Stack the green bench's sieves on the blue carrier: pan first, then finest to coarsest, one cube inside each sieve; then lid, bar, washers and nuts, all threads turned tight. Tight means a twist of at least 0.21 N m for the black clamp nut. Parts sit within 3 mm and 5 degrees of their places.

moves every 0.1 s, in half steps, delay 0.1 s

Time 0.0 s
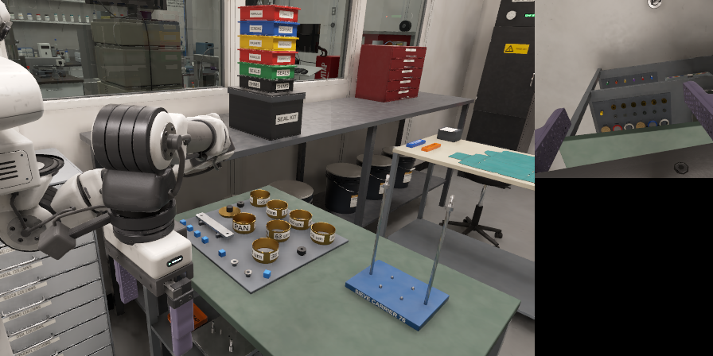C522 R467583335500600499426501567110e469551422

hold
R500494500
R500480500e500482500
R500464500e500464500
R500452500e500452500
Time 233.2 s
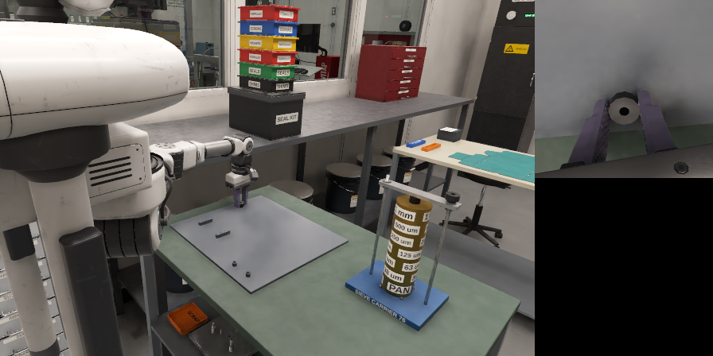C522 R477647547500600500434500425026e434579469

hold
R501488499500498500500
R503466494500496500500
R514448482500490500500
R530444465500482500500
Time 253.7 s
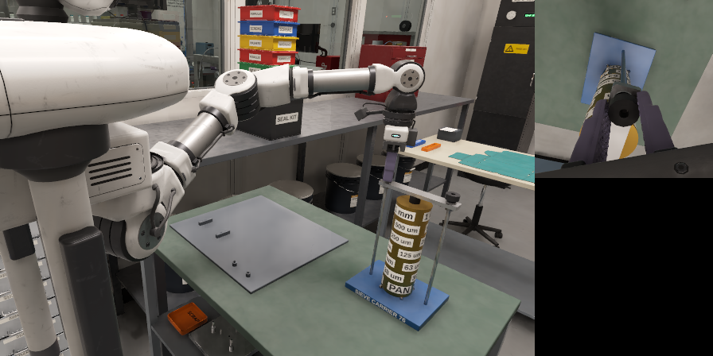C522 R572576449500600500532500595027e483531447

R500500500500574500500
R501500499500606500500
R501500499500616500500
R501500499500616500500
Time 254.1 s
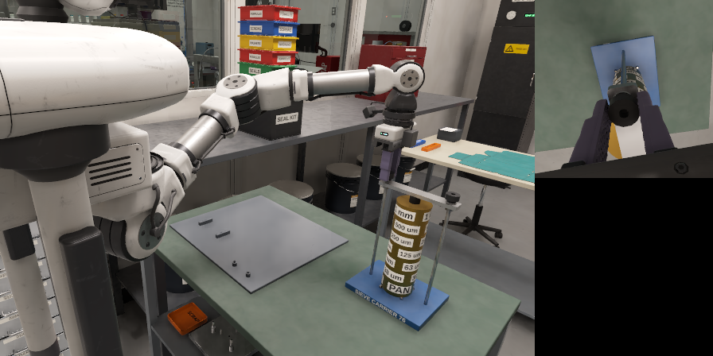C522 R572576449500600500577500564027e483533449

R501500499501616501500
R501500499501618501500
R501500499500618500500
R501500499500618500500
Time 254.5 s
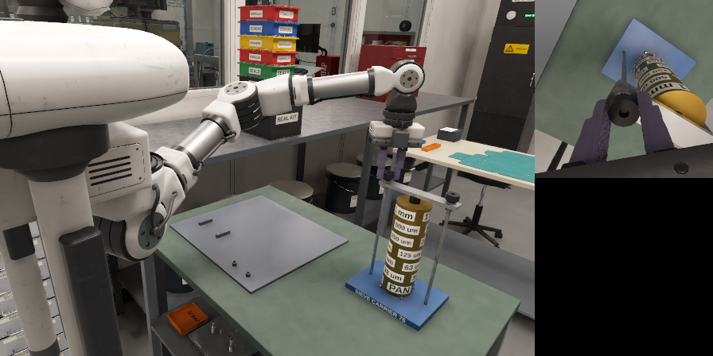C522 R572576449500600500599500486027e484537450

R501500499501616501500
R501500499501616501500
R501500499501618501500
R501500499501618501500
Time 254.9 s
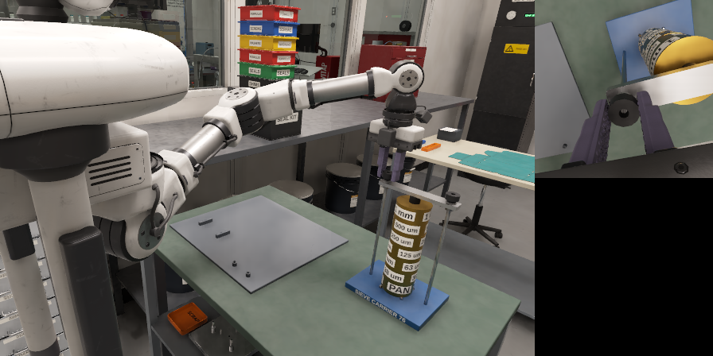C522 R572576449501600500556500417027e484540452

R501500499501618501500
R501500499501616501500
R501500499501616501500
R501500499501618501500
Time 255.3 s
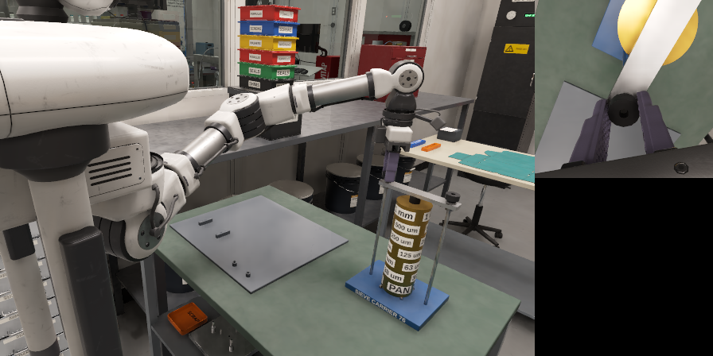C522 R572576449501600500476500403027e485543452

R501500499501618501500
R501500499501616501500
R501500499501616501500e501496499
R501500499500618500500
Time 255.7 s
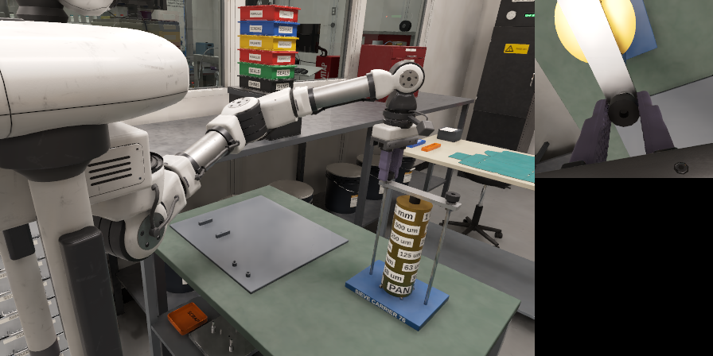C522 R572576449500600500412500453027e486545453

R501500499500618500500
R501500499501618501500
R501500499501616501500
R501500499501616501500e500492497
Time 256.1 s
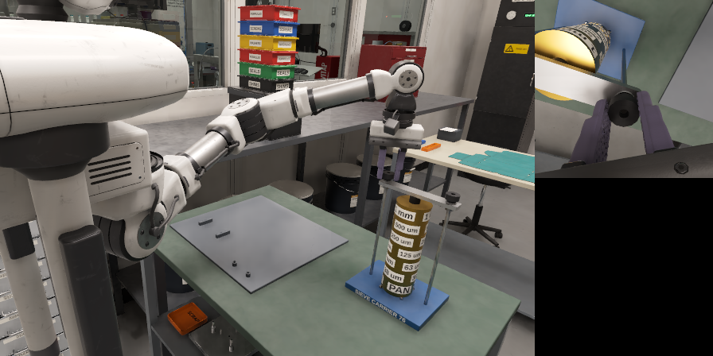C522 R572576449501600500406500534027e486546453

R501500499500618503500e497482494
R501500499500618503500
R501500499501616501500
R501500499501588501500
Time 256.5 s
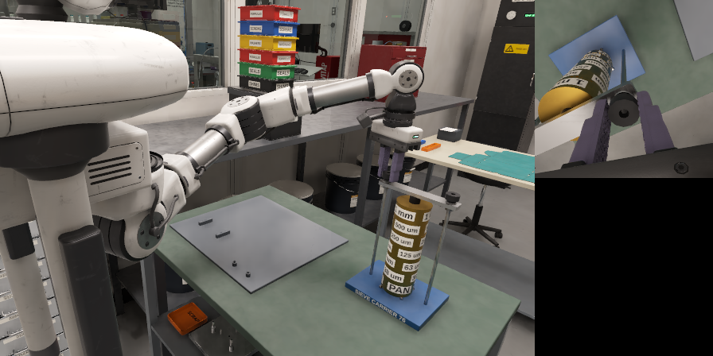C522 R572576449500600500463500593027e486545453

R501500499501544501500
hold
hold
R501500499501498499510
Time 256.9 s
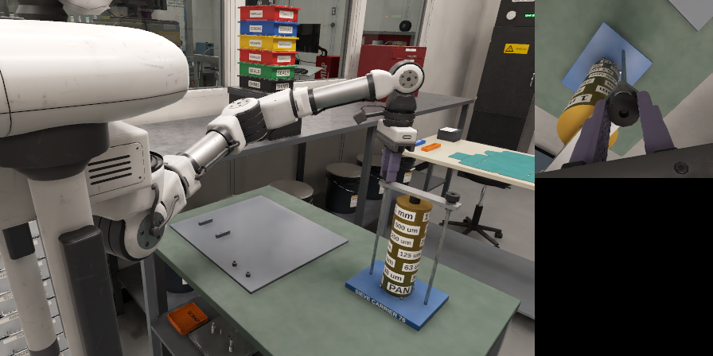C522 R572576449500600500492500600027e486546453

R501500499501498499509
hold
hold
hold
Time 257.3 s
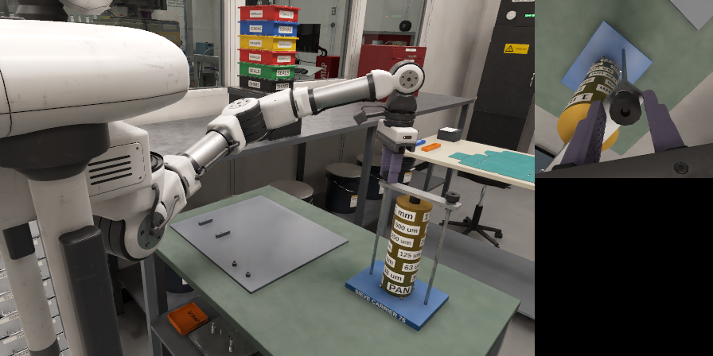C522 R572576449500600500491500600037e486546453

R500500500500470500500
R500500500500422500500
R500500500500388500500
R499500501499378499500
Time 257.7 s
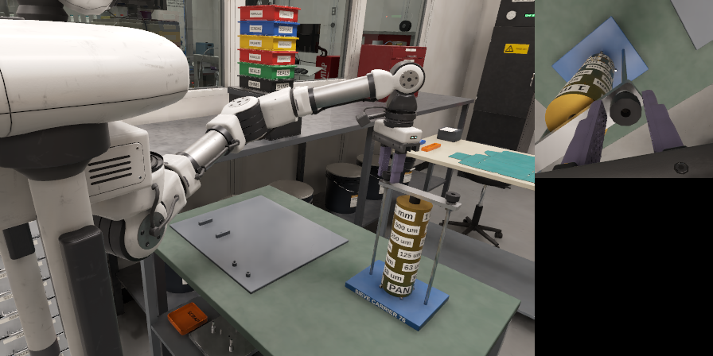C522 R572576449500600500457500590036e486545453

R499500501499376499500
R500500500499376499500
R501500501500376500500
R500500500500376500500
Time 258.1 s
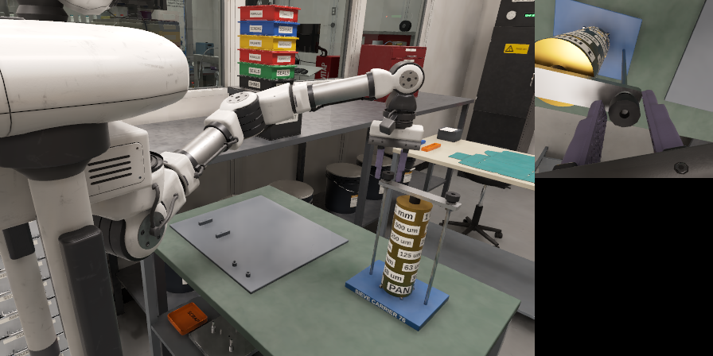C522 R572576449500600500403500524036e485542452

R500500500500376500500
R500500500500376497500
R500500500500376497500
R500500500500378500500
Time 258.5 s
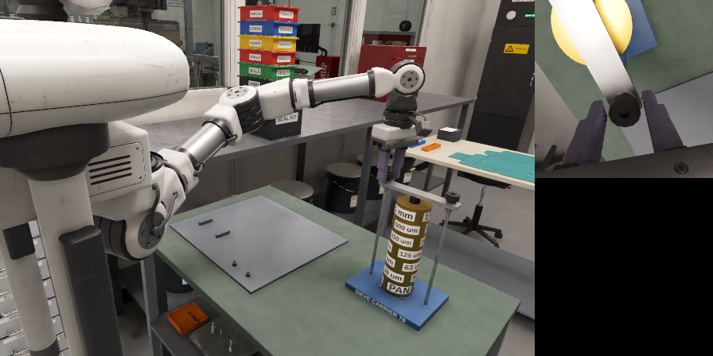C522 R572576449501600500420501440036e484539451

R500500500500378500500
R500500500499376499500
R499500501499376499500
R500498500500376500500e496492496
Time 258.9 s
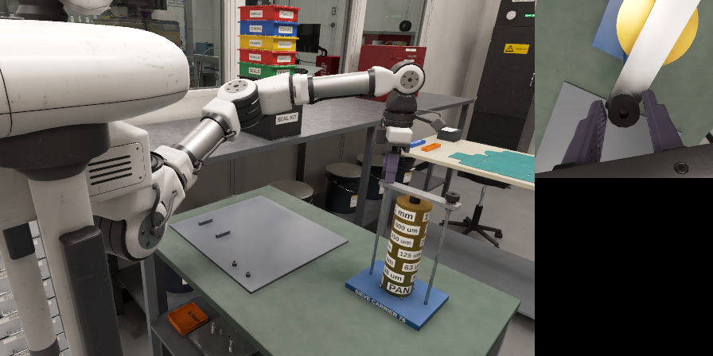C522 R572576449500600500496500400036e484536450

R500500500500376500500e501498499
R501502499501378499500
R500500500501378499500e500504503
R499498499500376500500
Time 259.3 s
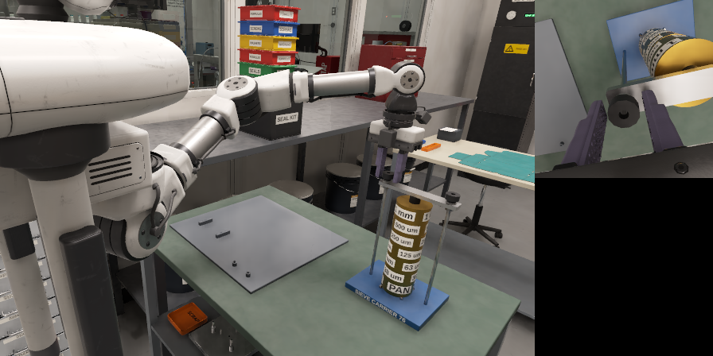C522 R572577449500600500574500433036e483534449

R500500500499376499500e500500500
R500500500501376499500e500502500
R500500500500376500500
R500500500500376500500e499498499
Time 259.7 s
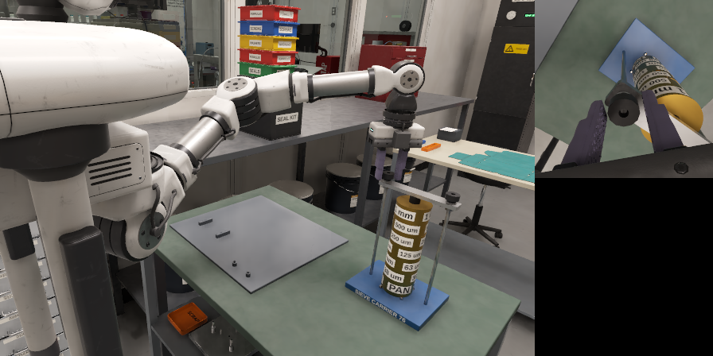C522 R572576449500600500599500516036e483534449

R500500500500378500500e499502501
R500500500500378500500
R500500500500406500500
R500500500501454499500
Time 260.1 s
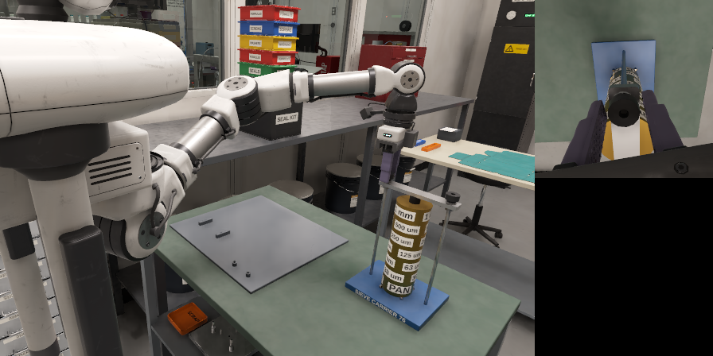C522 R572576449500600500552500585036e483534449

hold
hold
R500500500499500501480
hold
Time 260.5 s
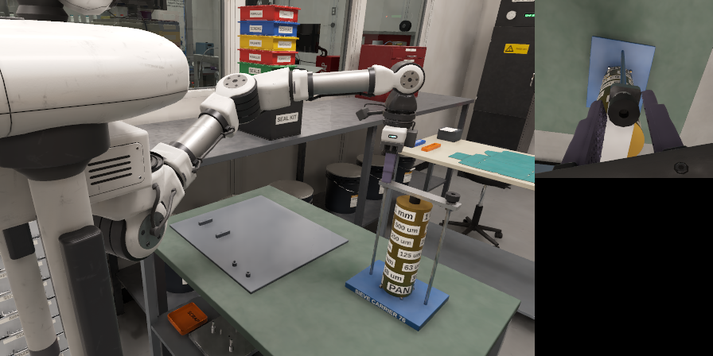C522 R572576449500600501542499591036e483532449

hold
hold
R500500500500502500500
R500500500500532500500
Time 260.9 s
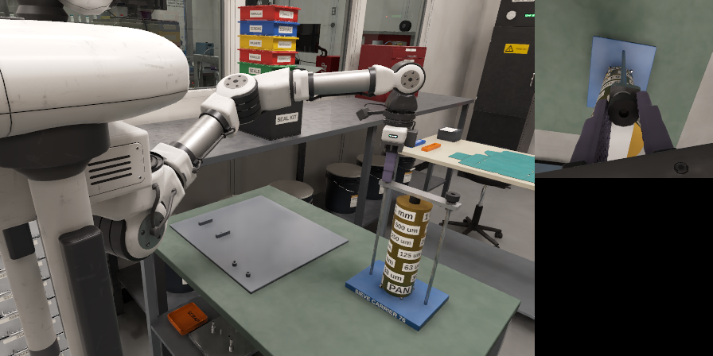C522 R572576449500600500542500591025e483533449

R500500500500578500500
R500500500500612500500
R500500500500622500500
R500500500500624500500
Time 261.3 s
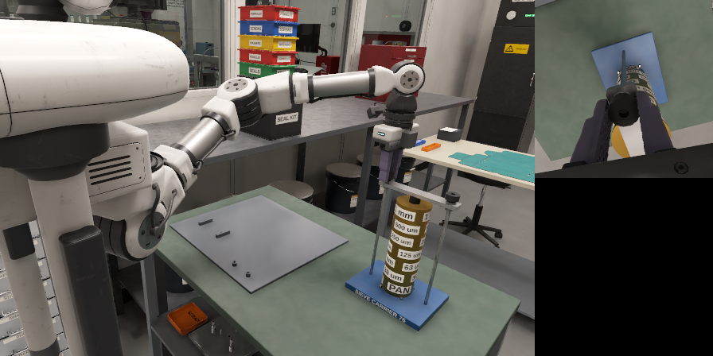C522 R572576449500600500585500553025e483535450

R500500500500624500500
R501500499500624500500
R501500499501624501500
R501500499501624501500
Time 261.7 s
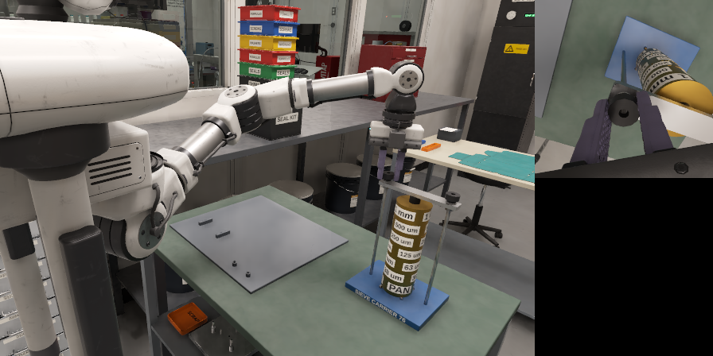C522 R572577449501600500595499468025e484539451

R501500499501624501500
R501500499501624501500
R501500499501624501500
R501500499500624503500
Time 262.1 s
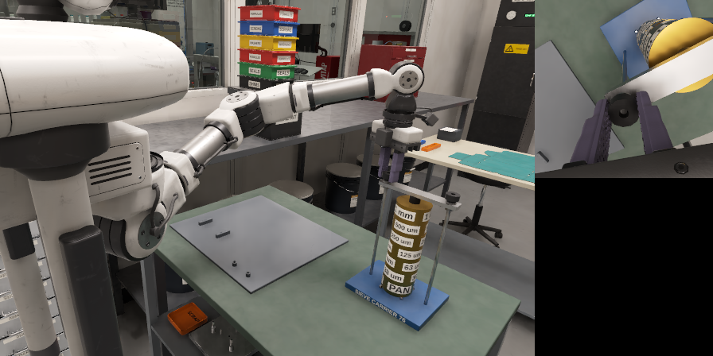C522 R572577449501600501535500406025e485542452

R501500499500624503500
R501500499499624501500
R501498499500624500500
R501500499500624500500e499502501
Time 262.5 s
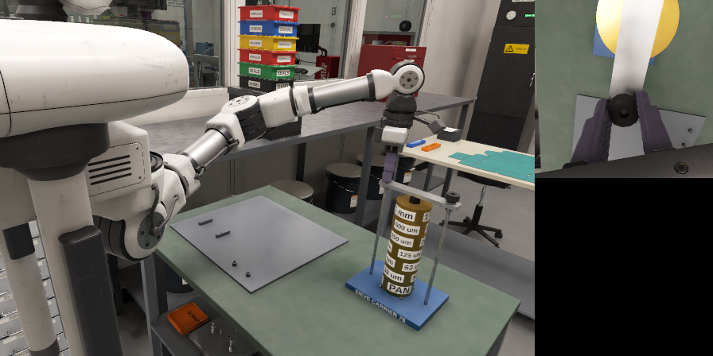C522 R572577449500600500449501414025e486545453

R501500499499624501500
R501500499500624503500e500498497
R501500499501624501500
R501500499501624501500
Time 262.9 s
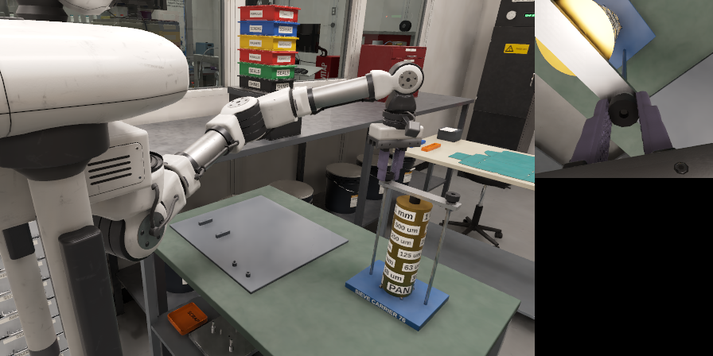C522 R572577449501600500401501485025e486545453

R501500499501624501500e504500499
R501500499501624501500e497488497
R501500499501624501500
R501500499501624501500
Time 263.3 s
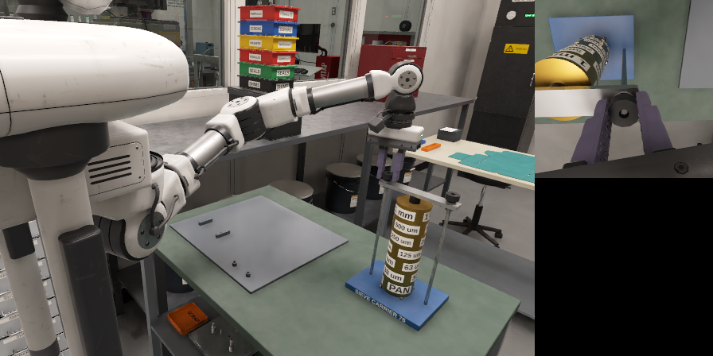C522 R572577449501600500426501567025e486545453

R501500499503624503500
R501500499501594501500
R501498499501546501500
hold
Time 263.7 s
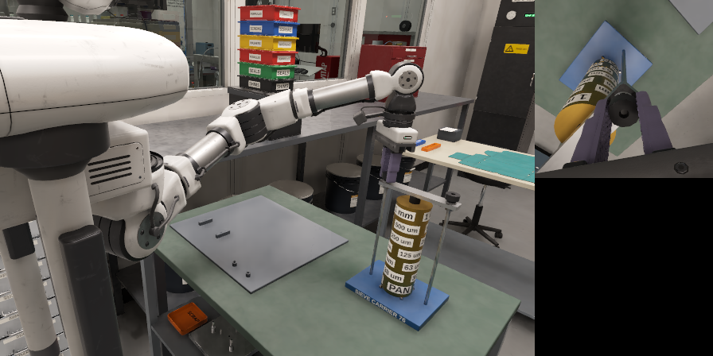C522 R572577449500600500491500600025e486547453

hold
R501498499501500499511
hold
hold
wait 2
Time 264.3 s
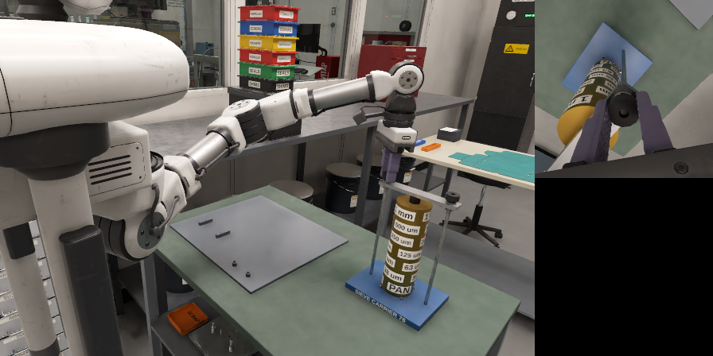C522 R572577449500600500493500600032e487547453

hold
hold
R500502500500470500500
R500502500500426500500
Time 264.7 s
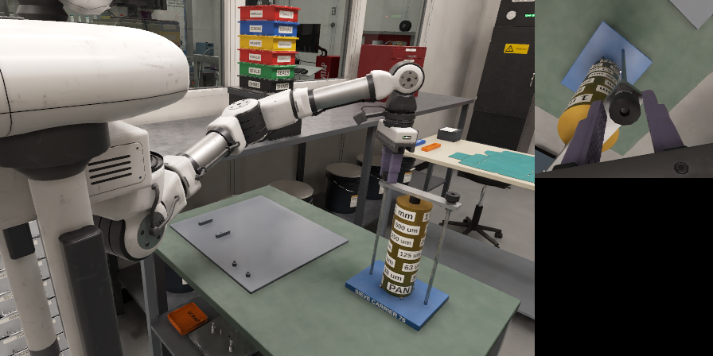C522 R572577449500600500491500600036e487546453

R500500500500394500500
R500498500499384499500
R500500500499382499500
R499500501500382500500
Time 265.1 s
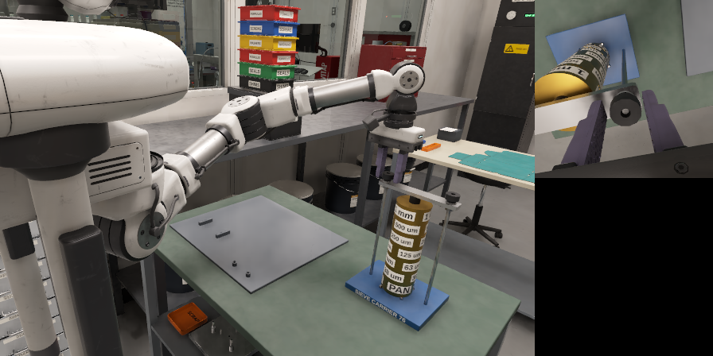C522 R572577449500600500426500568036e486545453

R500500500500384500500
R500500500500384497500
R500500500500382497500
R500500500499382499500
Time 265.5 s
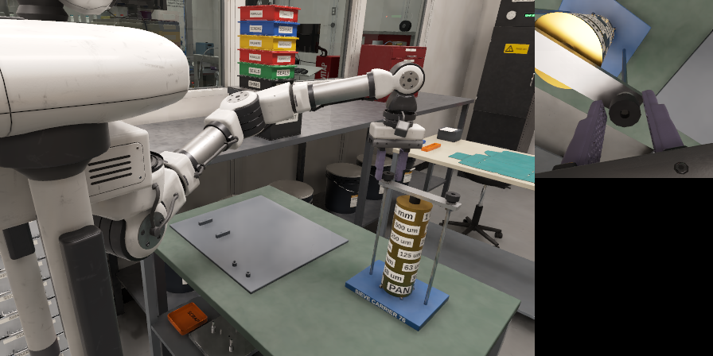C522 R572577449501600501400501490036e485542452

R500500500500384500500
R500500500500384500500
R500500500500382500500
R500500500499382499500
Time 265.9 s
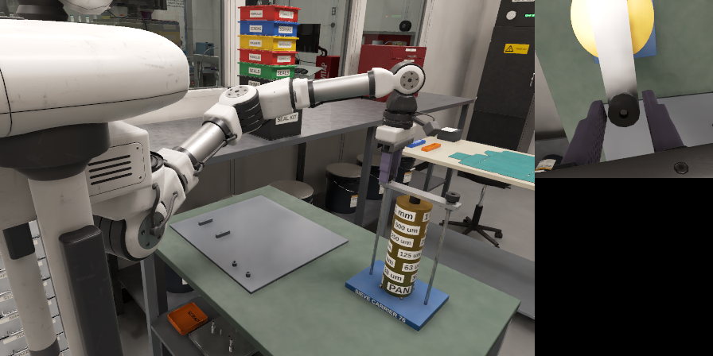C522 R572577449500600500441500419036e484539451

R500500500500384497500
R500500500501384499500
R500500500500384500500
R500500500499382499500e497492497
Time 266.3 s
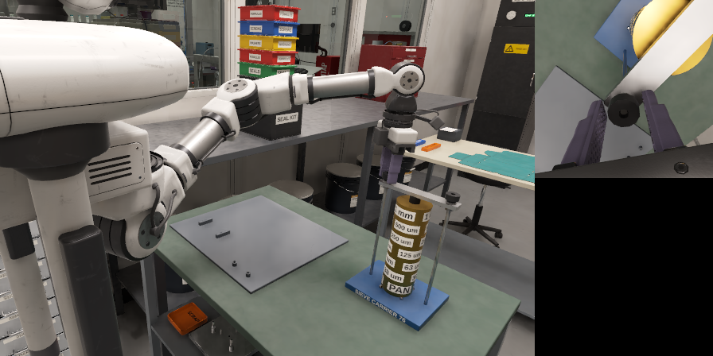C522 R572577449500600501520501402036e483535450

R500500500499382499500e499502501
R500500500500384500500
R500500500500384500500e501504501
R500500500501384499500
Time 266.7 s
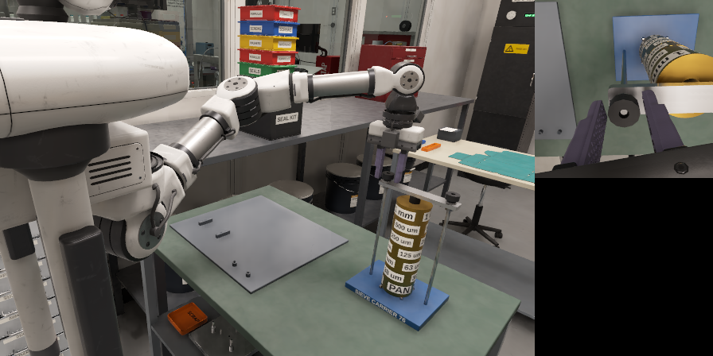C522 R572577449500600500586500450036e483534449

R500500500500412500500e499502501
R500500500500456500500
hold
R500500500
